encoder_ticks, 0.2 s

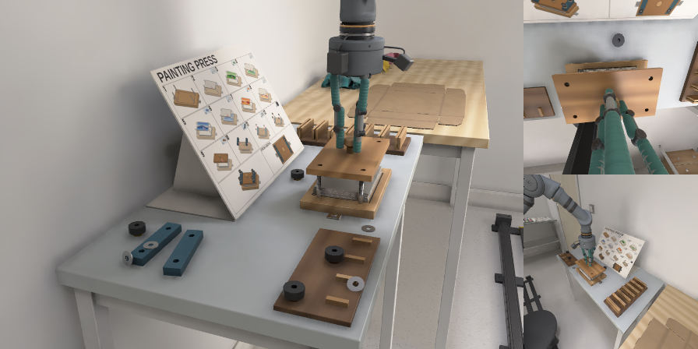R joints 27 -7 36 99 -14 53 -74, 562 -206 107, 0 0 -100, 63 -77 0, 28. Torso joints 731. Base. Camera 386 721 416, 34 -86 -37, -93 -36 -2
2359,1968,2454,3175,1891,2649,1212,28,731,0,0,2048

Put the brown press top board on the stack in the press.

2358,1969,2454,3193,1900,2618,1225,18,731,0,0,2048
